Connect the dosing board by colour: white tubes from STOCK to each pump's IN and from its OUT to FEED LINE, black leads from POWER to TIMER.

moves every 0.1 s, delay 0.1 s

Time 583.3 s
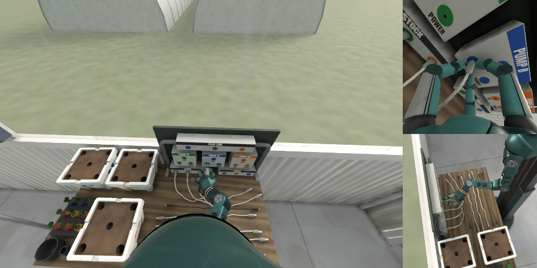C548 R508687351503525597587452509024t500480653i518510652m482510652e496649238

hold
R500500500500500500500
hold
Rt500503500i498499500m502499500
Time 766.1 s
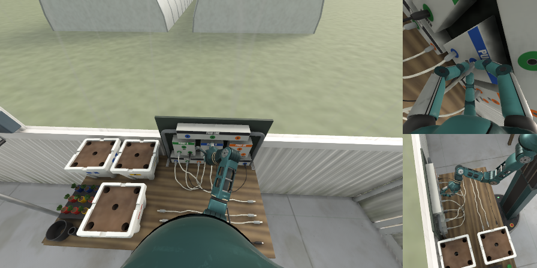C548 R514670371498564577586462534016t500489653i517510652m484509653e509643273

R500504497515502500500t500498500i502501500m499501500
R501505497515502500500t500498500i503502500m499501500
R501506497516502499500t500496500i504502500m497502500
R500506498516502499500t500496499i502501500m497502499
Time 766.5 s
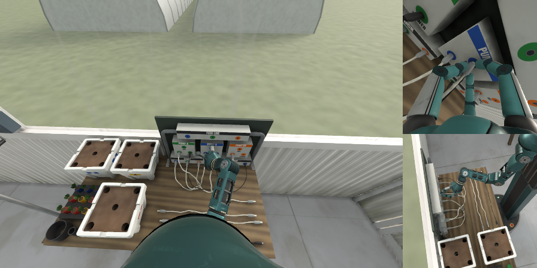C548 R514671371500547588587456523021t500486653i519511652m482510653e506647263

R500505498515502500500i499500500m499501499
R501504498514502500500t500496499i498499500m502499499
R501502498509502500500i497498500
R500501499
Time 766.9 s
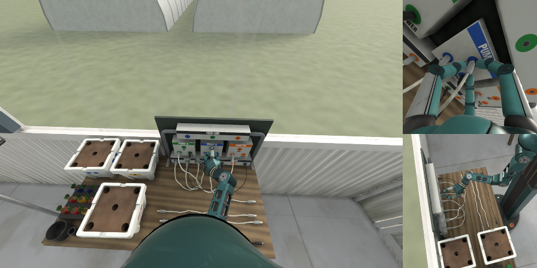C548 R515673370503525597587452510026t500482653i520511652m480511653e503649255

Ri498499500m502499500
hold
Rt500502500i498499500m502499500
Rt500505500i496498500m504498500
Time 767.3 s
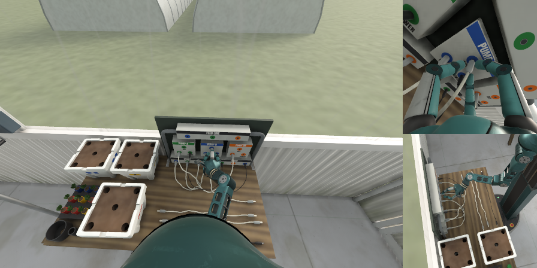C548 R515673369504523597587452508024t500480652i517510652m483510652e503649254

Ri496498500m504498500
Rt500505500i496498500m504498500
Rt500505500i496498500m504498500
Rt500501500i496498500m500500499
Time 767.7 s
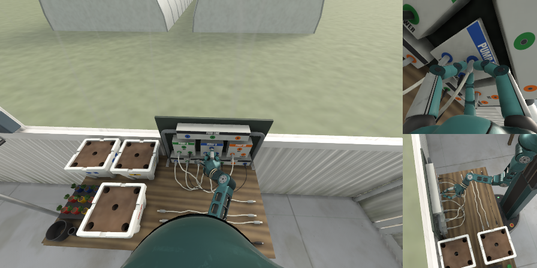C548 R515673370504523597587452508015t500485652i514508652m486508653e503649254

Rt500499500i496497500
Rt500502499i499499499m503498499
Rt500518491i481489487m521488488
Rt500529482i470482474m533481475
Rt500531478i466480468m536479468
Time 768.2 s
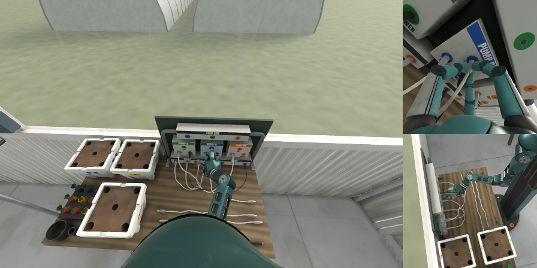C548 R515673370504523597587452508011t500486652i511506652m487508652e503649254

R500499502t500530479i467481470
R500498504
R501498506t500531478i466480468m537478466
R501499508t500534474i463478462m540476460
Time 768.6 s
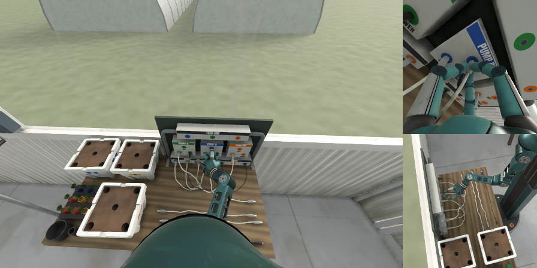C548 R515673370504523597587452508008t500488652i509505651m488507651e503649255

R501499510t500537470i460477456m543475454
R501498512t500539468i459476454m544474451
R501499514m544474451
R501499515i459476452
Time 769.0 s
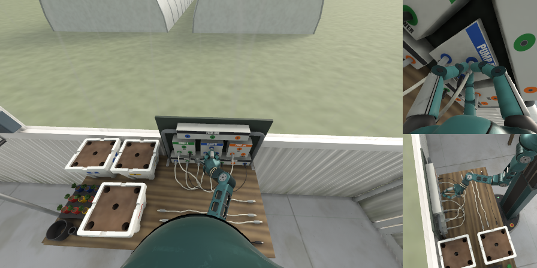C548 R515673372504523597587452508007t500488651i509505650m488507651e504648257

R502499517
R502499519
R502499520
R502498519
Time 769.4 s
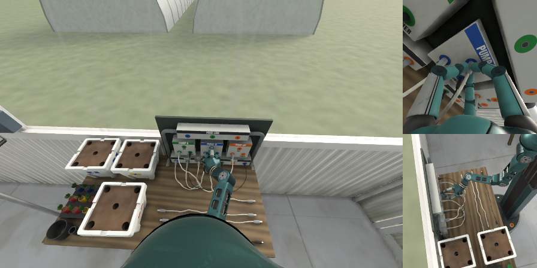C548 R515673374504524597587452508007t500488651i509505650m488507651e504648259

hold
hold
hold
R502499515
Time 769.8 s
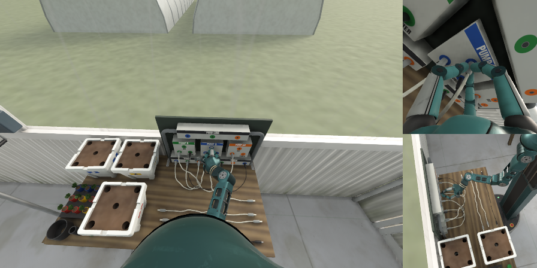C548 R515673375504524597587452509007t500488651i509505650m488507651e504648260

R501499511
R501499508
R501500504
R501500500
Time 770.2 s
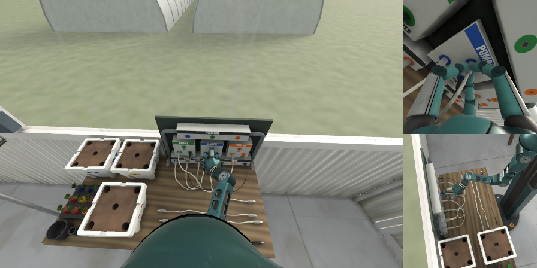C548 R515673373504523597587452508007t500488651i509505650m488507651e504648258

R500500497
R500500497t500537471i460477457m543475455
Rt500533476i464479465m539478464
Rt500534474i463478462m540477461
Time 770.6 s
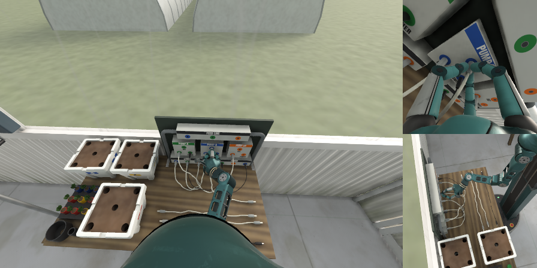C548 R515673371504523597587452508007t500488651i509505650m488507651e504648255

Rt500537470i460477455m543475454
Rt500539468i459476452m544474451
hold
Rt500531478i465480467m537479466
Rt500512494i486492492m515491492
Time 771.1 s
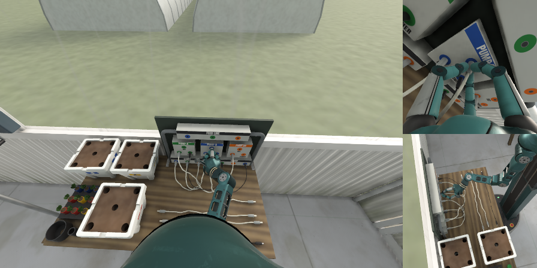C548 R515673371504523597587452508007t500488651i509505650m488507651e504648255

Rt500499500i500500501m500500501
Rt500499500i501500500m499500500
Rt500499499i501501499m499501499
Rt500499499i501501499m499501499
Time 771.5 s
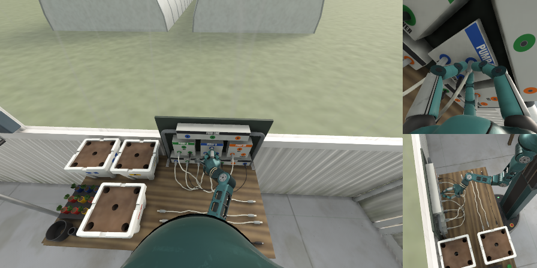C548 R515673371504523597587452508013t500485652i511506652m486508653e503648255

Rt500497499i503501499m497502499
Rt500497499
Rt500498500m499501500
Rt500498501i503502501
R500499499t500498501i503502501m499500501
